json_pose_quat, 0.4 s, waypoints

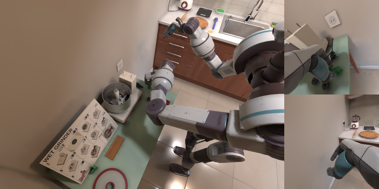R 547 -587 369, 64 10 -77, 17 -99 1, 17, tips 21 32 153, 23 84 155, 8 55 93. L 558 -297 62, 0 0 -100, -91 -41 0, 4, tips 20 -40 153, 24 -75 154, 9 -55 85. Base. Camera 384 512 1030, 16 -56 -81, -94 -34 4
{"right": {"position": [0.547, -0.587, 0.369], "rotation": [0.025, -0.936, -0.080, -0.341], "gripper": 0.017, "thumb": [0.021, 0.032, 0.153], "index": [0.023, 0.084, 0.155], "middle": [0.008, 0.055, 0.093]}, "left": {"position": [0.558, -0.297, 0.062], "rotation": [0.002, -0.840, 0.543, 0.000], "gripper": 0.004, "thumb": [0.020, -0.040, 0.153], "index": [0.024, -0.075, 0.154], "middle": [0.009, -0.055, 0.085]}, "base": [0.000, 0.000, 0.000]}

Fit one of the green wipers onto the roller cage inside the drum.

{"right": {"rotation": [0.026, -0.936, -0.080, -0.341], "index": [0.022, 0.085, 0.155], "middle": [0.008, 0.055, 0.092]}, "left": {"position": [0.558, -0.297, 0.081], "gripper": 0.000, "thumb": [0.024, -0.057, 0.148], "index": [0.026, -0.059, 0.149], "middle": [0.009, -0.055, 0.080]}}
